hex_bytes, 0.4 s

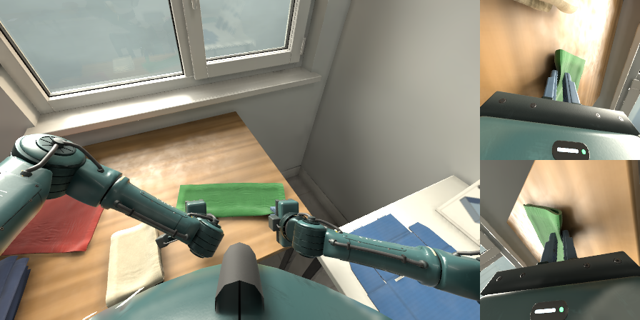R 105 566 327, -18 71 68, 3 70 -72, 12. L -150 562 322, -38 66 65, -3 -71 70, 12. Base. Head 0 46. Camera 1350, 0 72 70, 100 0 0

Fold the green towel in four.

7FC791809800800800BF480486680B80D800806BF9800800800800800
